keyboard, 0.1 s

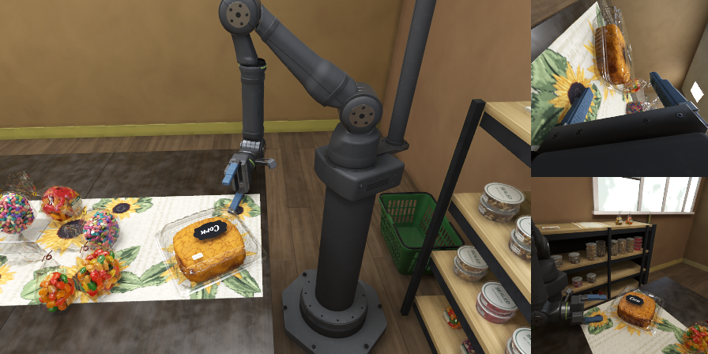R -107 589 763, -27 14 -95, -4 -99 -14, 103. Camera 654, -1 57 82, 100 1 0

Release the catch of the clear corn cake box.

> z7
